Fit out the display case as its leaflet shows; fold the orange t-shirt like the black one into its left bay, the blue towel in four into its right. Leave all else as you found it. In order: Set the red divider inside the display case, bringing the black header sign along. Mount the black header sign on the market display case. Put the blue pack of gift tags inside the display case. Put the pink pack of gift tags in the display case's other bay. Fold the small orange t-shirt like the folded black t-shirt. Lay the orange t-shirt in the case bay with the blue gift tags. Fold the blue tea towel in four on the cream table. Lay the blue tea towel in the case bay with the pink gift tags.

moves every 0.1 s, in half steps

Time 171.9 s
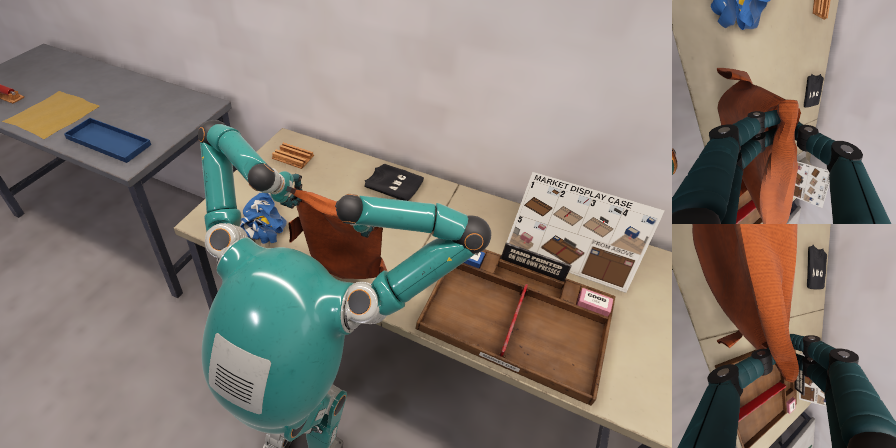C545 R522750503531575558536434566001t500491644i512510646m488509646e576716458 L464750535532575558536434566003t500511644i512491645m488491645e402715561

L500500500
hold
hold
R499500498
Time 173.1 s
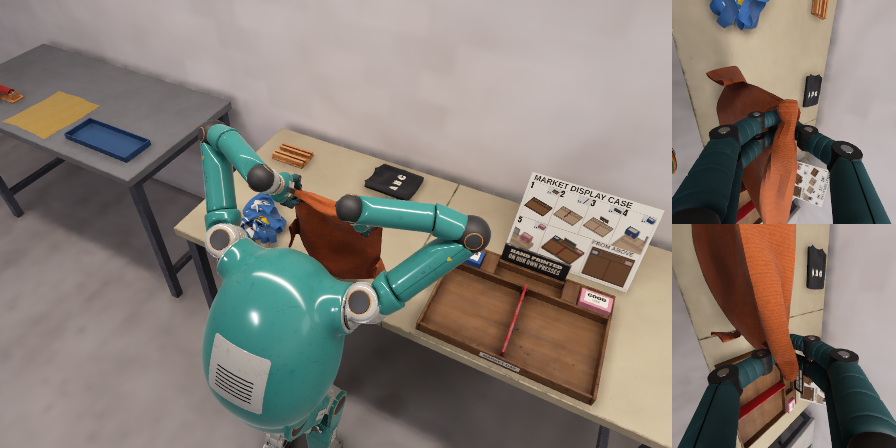C545 R522750503531575558536434566001t500491644i512510646m488509646e576716458 L463750535532574559535433565003t500511644i512491645m488491645e402715561

hold
hold
hold
hold
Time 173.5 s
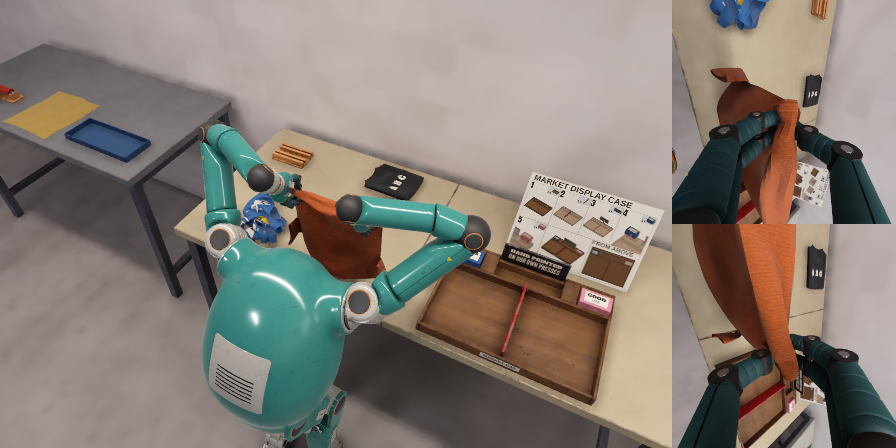C545 R522750503531575558536434566001t500491644i512510646m488509646e576716458 L463750535532574559535433565003t500511644i512491645m488491645e402715561

hold
hold
hold
hold
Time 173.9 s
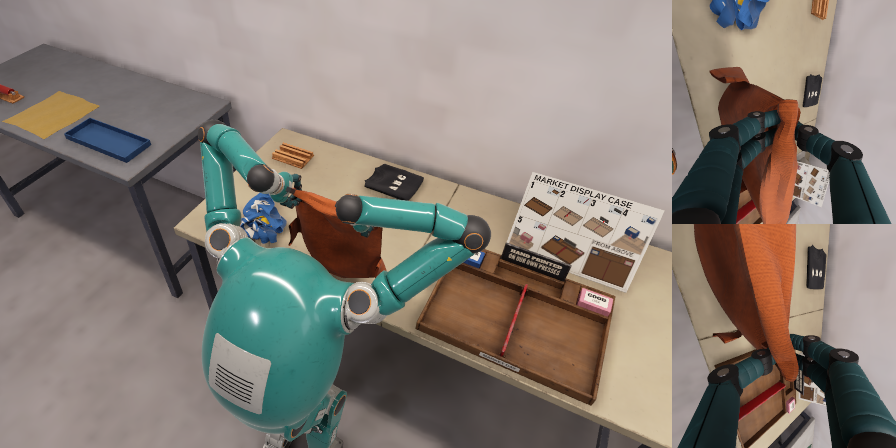C545 R522750503531575558536434566001t500491644i512510646m488509646e576716458 L463750535532574559535433565003t500511644i512491645m488491645e402715561

hold
hold
hold
hold
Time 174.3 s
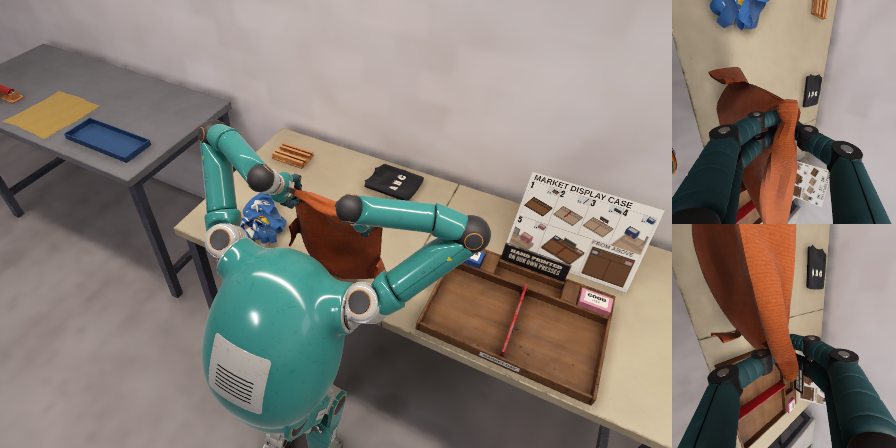C545 R522750503531575558536434566001t500491644i512510646m488509646e576716458 L463750535532574559535433565003t500511644i512491645m488491645e402715561

hold
hold
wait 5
R502502503 L501500502
R509512516 L509510516498500501500
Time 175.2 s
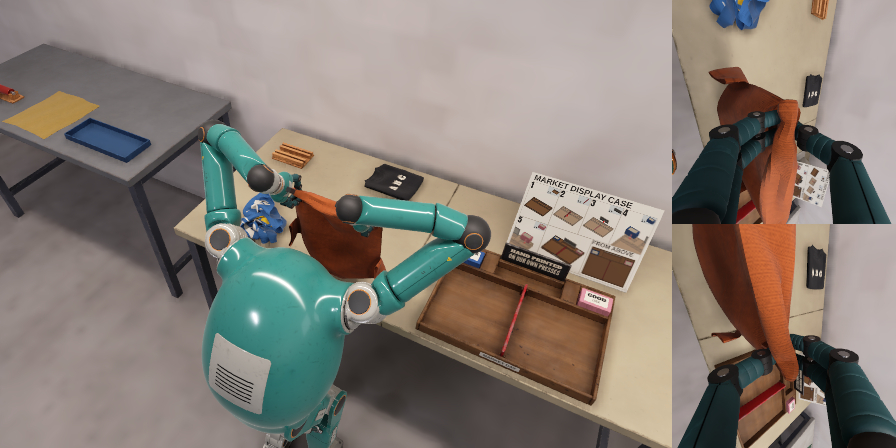C545 R522750503531575558536434566001t500491644i512510646m488509646e576716458 L464750535532574559535433565003t500511644i512491645m488491645e402715561

R516524528496500500500 L517522529495500503500
R520530535494500501500 L520530535496500505500
R520532535497500502500 L519532533495500503500e497524515
R517532529497500502500 L517532529497500502500e487516510
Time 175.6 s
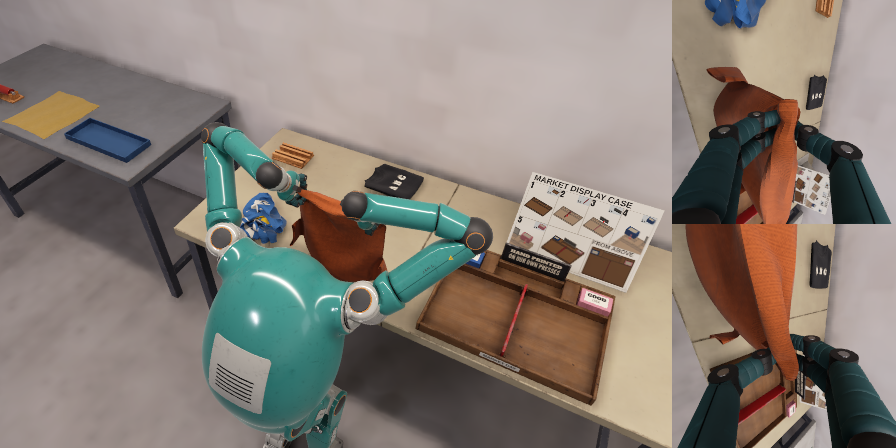C545 R526756510531577556537436568001t500491644i512510646m488509646e579721460 L467756542530577556537437568003t500511644i512491645m488491645e402720565

R516534528497500502500 L516532528497500502500e482512505
R517536529497500502500 L516536528497500502500e489516509
R517536529497500502500 L517536529497500502500
R516536528497500502500 L516536528497500502500
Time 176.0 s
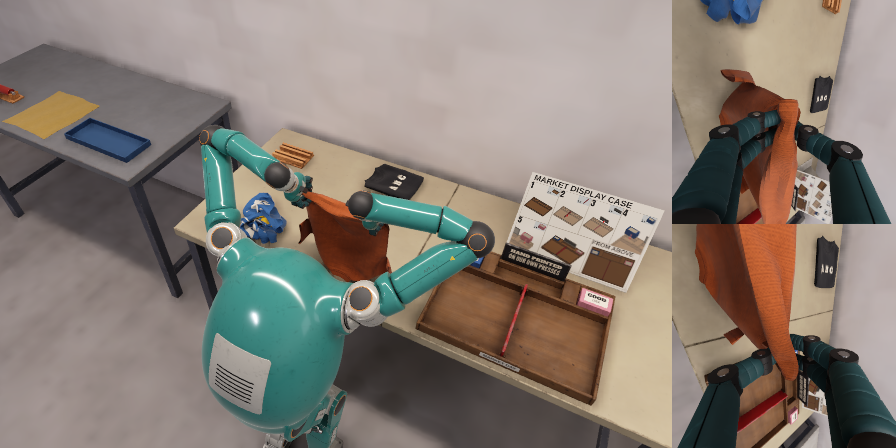C545 R529763516530579554538439570001t500491644i512510646m488509646e582727463 L471763548529579554538439570003t500511644i512491645m488491645e400724567

R516536528497500502500 L516536528497500502500
R518536527497500502500 L514536529497500502500
R519536529497500502500 L514536529497500502500
R517536529497500502500 L516536528496500500500
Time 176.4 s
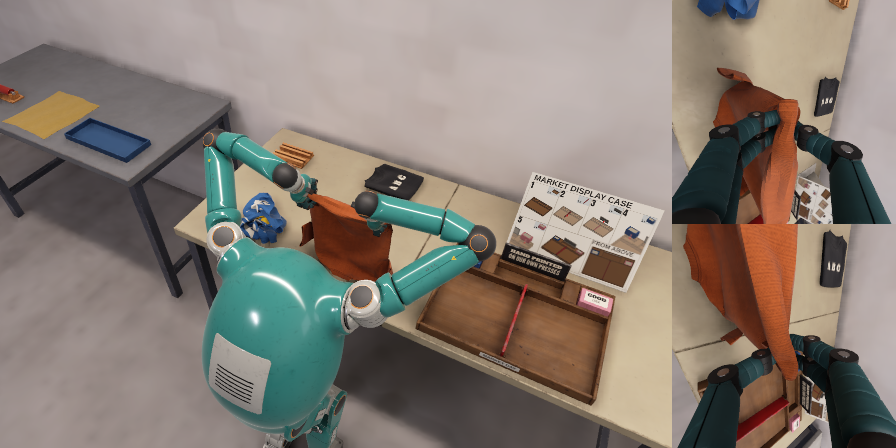C545 R533771522528581551538441571001t500491644i512510646m488509646e585732465 L474771554527581552539442571003t500511644i512491645m488491645e401730571

R517536529e507518505 L517534529
R517534529498500501500 L517534529497500502500
R517534529497500502500 L516534528
R517536529497500502500 L517534529497502502500
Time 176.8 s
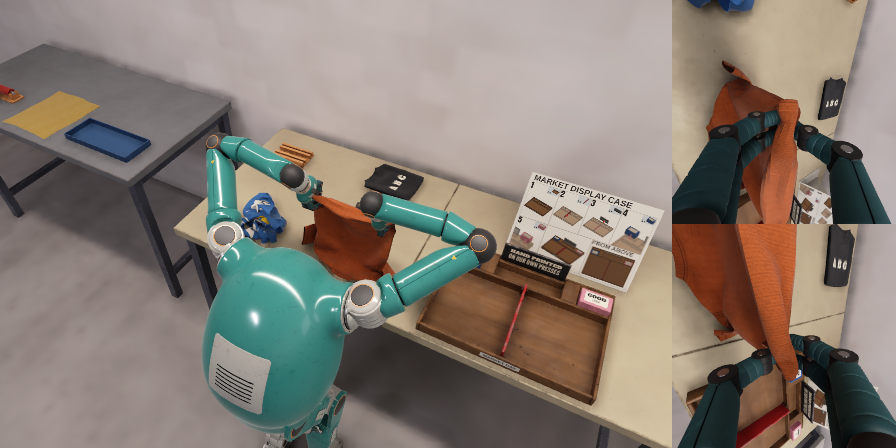C545 R536779528527583549539444573001t500491644i512510646m488509646e586737467 L478779560526583549539444573003t500511644i512491645m488491645e401736574

R517534529497500502500 L517534529
R517534529 L517534529498500501500
R517534529498500501500 L517534529497500502500
R517536529497500502500 L517534529e501516506
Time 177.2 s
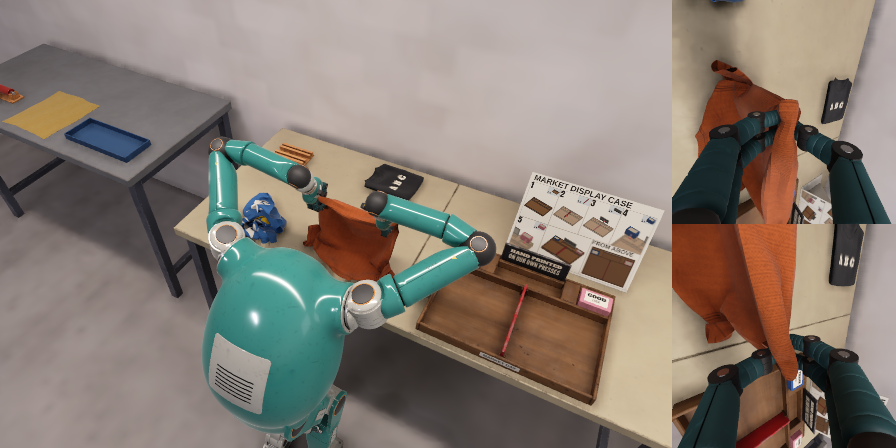C545 R540787535526584547540446574001t500491644i512510646m488509646e587742469 L481786567525584547541447574003t500511644i512491645m488491645e402741576

R518534531497500502500 L517534529497500502500e504518507
R517534529497500502500 L517532529e508528509
R517534529 L517534529497500502500e506530510
R518534531498500501500 L518534531e505526509
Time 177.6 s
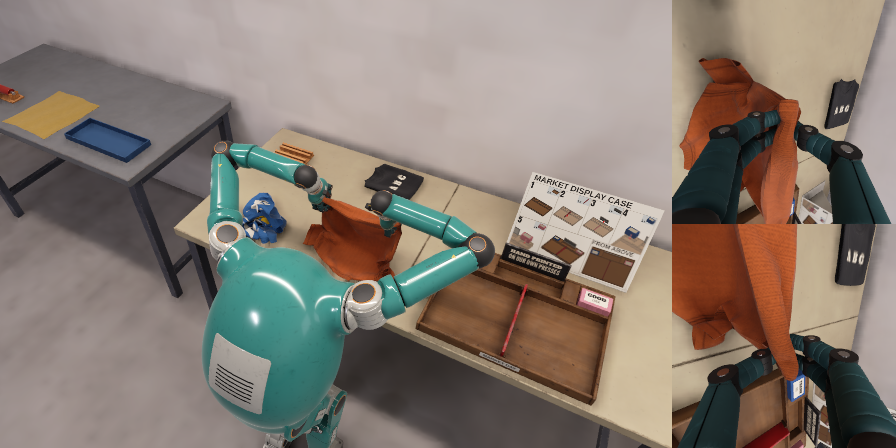C545 R543794542525586545541448575001t500491644i512510646m488509646e588747471 L485794574524586545541449575003t500511644i512491645m488491645e403746578

R516532528497500502500 L517530529498500501500
R510518517 L510518517
L503506505
R500500500
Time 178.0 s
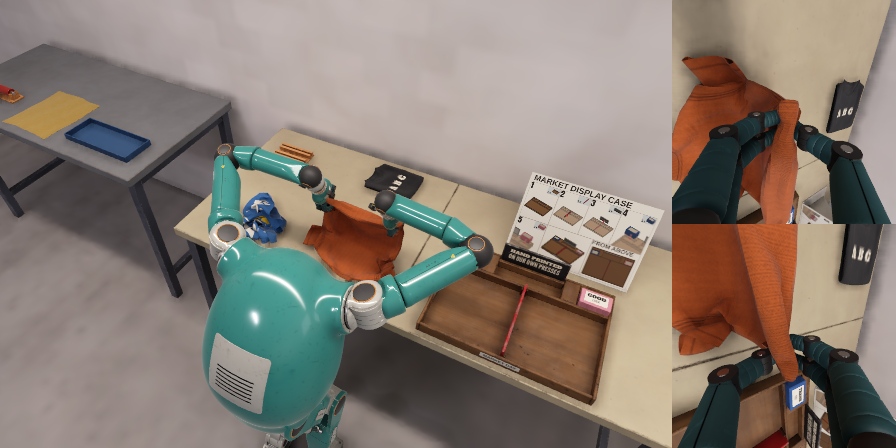C545 R546798546524587543542450576001t500491644i512510646m488509646e588749473 L487798578524587544542450576003t500511644i512491645m488491646e404749579

hold
hold
hold
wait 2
R507514512 L507514512498500501500
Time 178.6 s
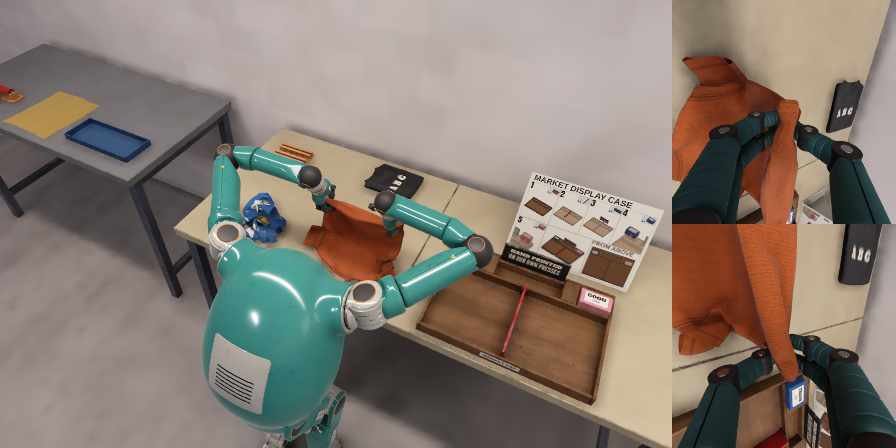C545 R546798546524587544541450576001t500491644i512510646m488509646e588749473 L487798578524587544542450576003t500511644i512491645m488491645e404749579

R515528526498500501500 L515528526
R519536533 L519536533497500502500
R519534533498500501500 L519534533
R517534529498500501500 L516532532497500499500
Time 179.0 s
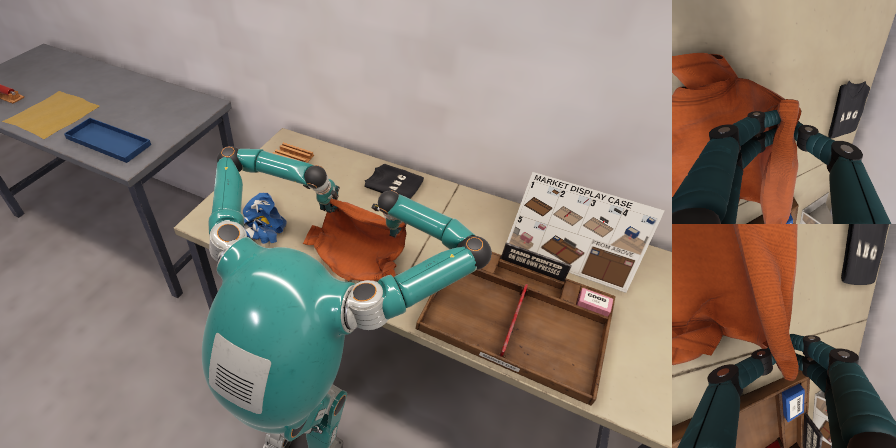C545 R549805552524587542542451577001t500491644i512510646m488509646e588753476 L491805584523588542542452577003t500511644i512491645m488491646e406754580

R517534529498500501500 L517534529497500499500
R518534531 L518534531498500501500
R519532533498500501500e496512514 L518534531498500501500
R518532531 L518532531
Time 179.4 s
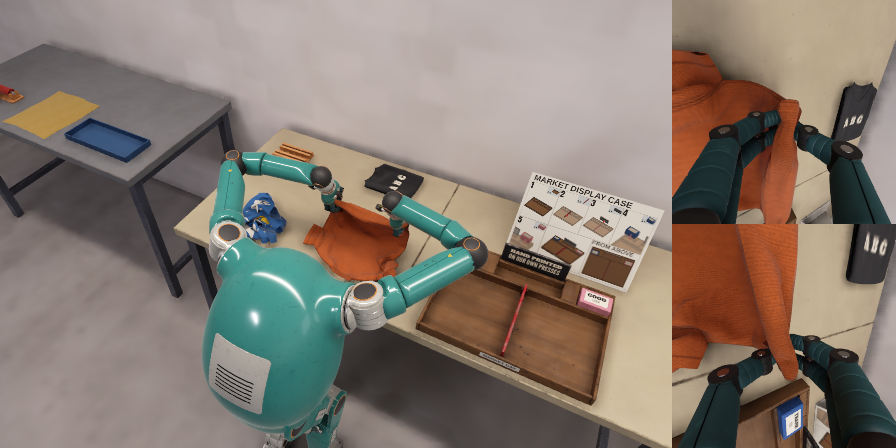C545 R553812559523588541542453577001t500491644i512510646m488509646e587757479 L494812591522589541542454578003t500511644i512491645m488491646e408758581

R518532531498500501500 L518532531498500501500
R518534531 L517532534498500501500
R518534531498500501500 L519532533498500501500
R518532531498500501500 L518534531498500501500e519510501
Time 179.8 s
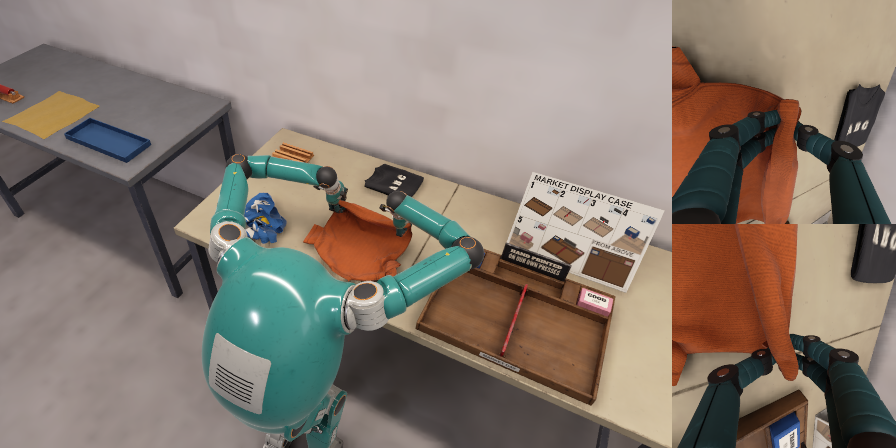C545 R557819566522589540543455578001t500491644i512510646m488509646e586761483 L498819598521590539543455579003t500511644i512491645m488491646e412763581

R518532531498500501500 L518532531497500499500e519512501
R519532533497500502500 L519530533498500501500
R519532533 L519532533497500502500
R519530533498500501500 L519530533
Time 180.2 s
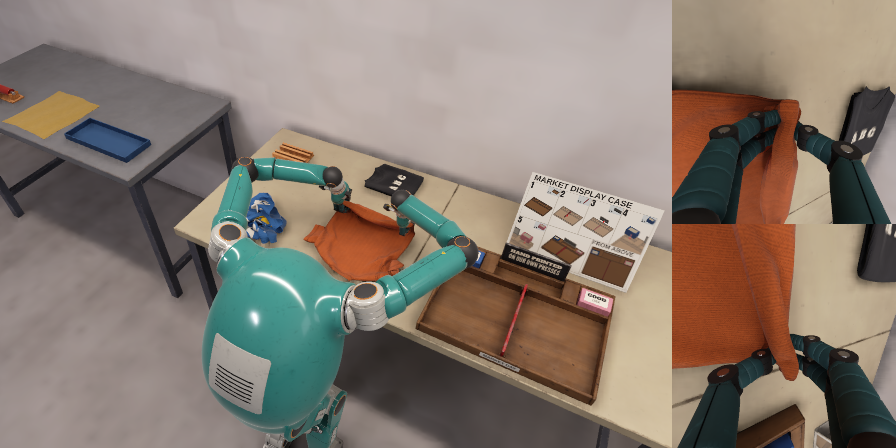C545 R561826573521590538544457579001t500491644i512510646m488509646e584766487 L502826605520591537543458580003t500511644i512491645m488491646e416766582

R518532531498500501500 L516532532498500501500
R518530531 L517532534498500501500
R517528529498500501500e486512520 L518528531498500501500
R511518519 L511518519
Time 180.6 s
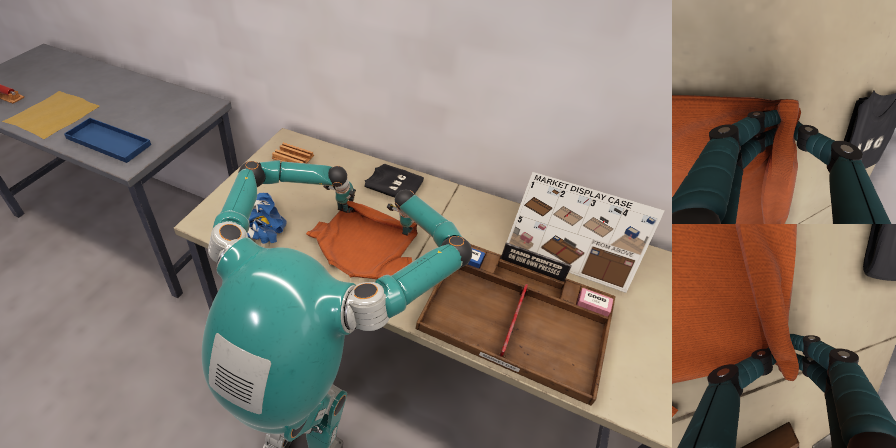C545 R565833580520591536544459580001t500491644i512510646m488509646e581770491 L506833612519592535544460580003t500511644i512491645m488491646e422770581

hold
hold
hold
hold
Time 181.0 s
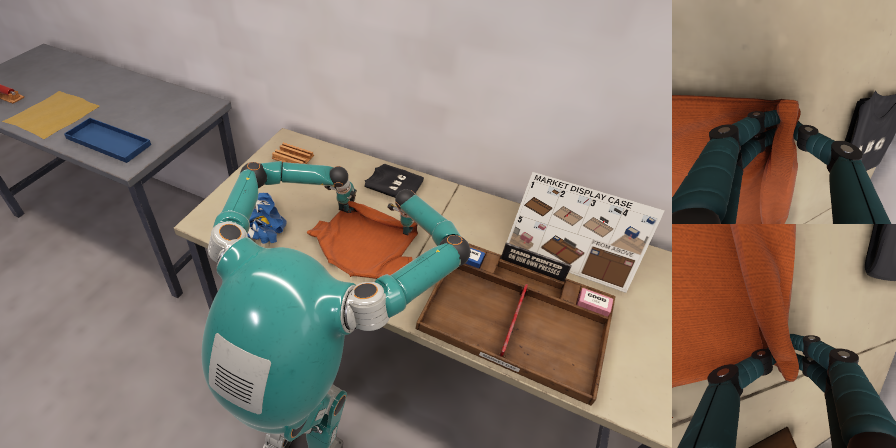C545 R565834581520591536544459580001t500491644i512510646m488509646e580770492 L506834613519591536544460580003t500511644i512491645m488491646e422771581

hold
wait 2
R502500503t500503499i500497499m500497499 L501498502t500496499i500502499m500502499
R503498505t500493501i500506501m500507501 L503498505t500506501i500493501m500493501
R503498505t500481502i500517501m500518501 L504498507t500517501i500482501m500482501
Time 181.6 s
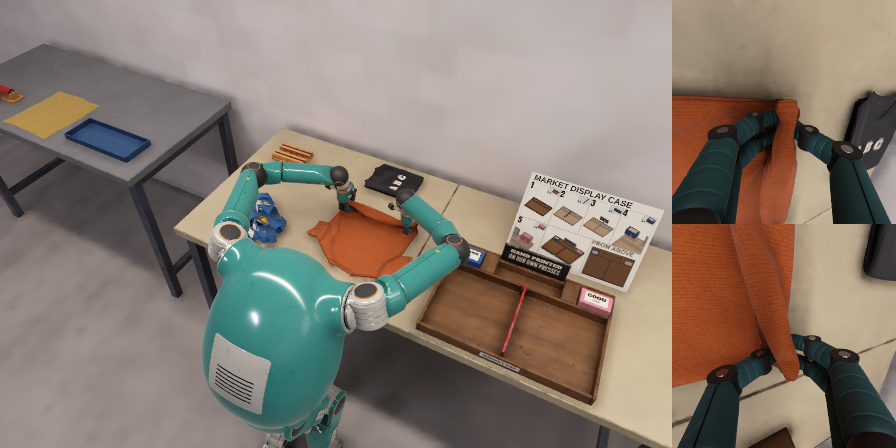C545 R565834582520591536544459580007t500488644i512512646m488512646e580770492 L507834614519591536544459580009t500513644i512488646m488488646e422771581

R503496505t500477502i500521501m500522501 L505498504502500499500t500521501i500479501m500479501
R503496505502498499500i500517500 L505496504
R503498505t500491500 L503498505i500491500
R503498505 L503498505502500499500i500496500
